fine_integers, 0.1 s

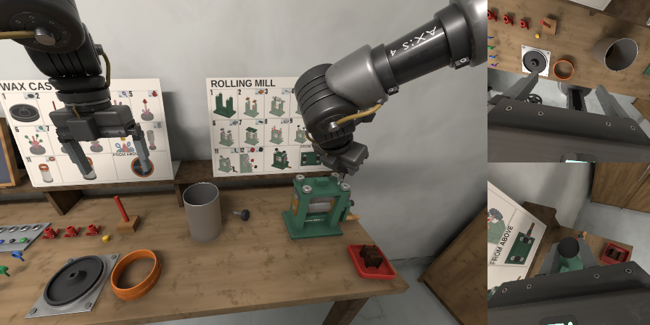R 533 -325 226, 33 -57 -75, -87 -50 0, 36. L 486 227 293, 0 0 -100, 0 -100 0, 110. Base. Camera 140 -9 497, 85 -8 -52, -10 -100 0
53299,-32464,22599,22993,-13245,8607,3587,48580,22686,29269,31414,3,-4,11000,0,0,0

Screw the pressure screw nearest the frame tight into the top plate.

53314,-32462,21983,22992,-13241,8622,2558,48588,22687,29265,31412,9,-6,11000,1,2,-1
